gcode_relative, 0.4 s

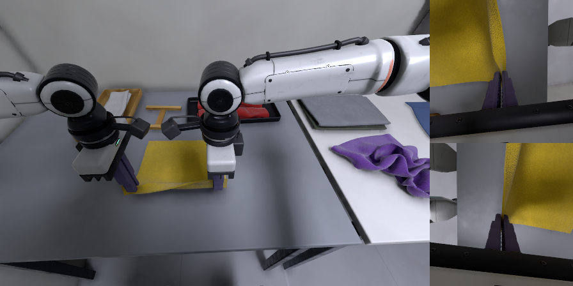R 368 -8 71, -4 0 -100, 100 4 -4, 4. L 364 207 68, -5 0 -100, -100 -4 5, 5. Base. Head 0 48. Camera 149 0 466, 67 0 -74, 0 -100 0

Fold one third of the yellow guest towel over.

T1 G91 G1 X20.5 Y0.6 Z-0.3 A-0.3 B5.9 C0.0 S5.0
T2 G91 G1 X18.8 Y0.5 Z0.5 A0.3 B7.5 C0.0 S6.0
